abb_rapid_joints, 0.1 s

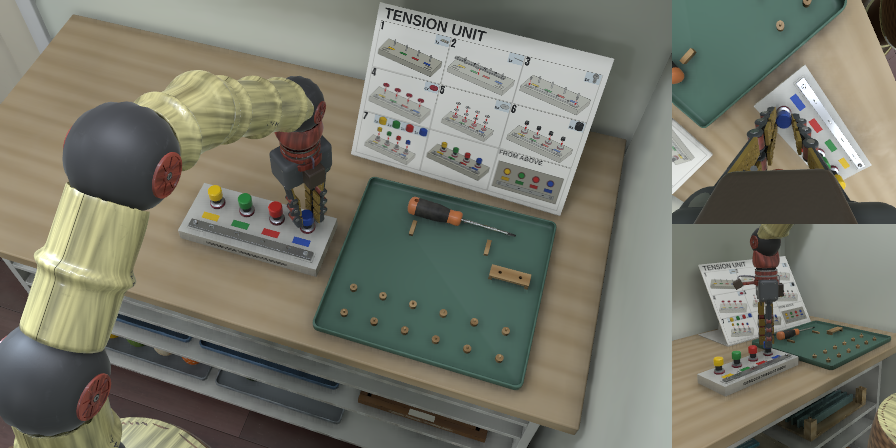R joints -11 14 30 88 1 48 119, 598 119 75, 0 1 -100, -95 31 1, 24. Torso joints 141. Camera 35 -401 1153, 44 35 -83, 60 -80 -3
MoveAbsJ [-11.4,13.8,30.4,87.7,1.0,47.8,118.7], vmax, fine, tool0;
g_MoveTo 23.8;
Set_torso [141.0];

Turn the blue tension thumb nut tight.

MoveAbsJ [-11.3,13.7,30.4,87.7,0.8,48.0,119.1], vmax, fine, tool0;
g_MoveTo 35.7;
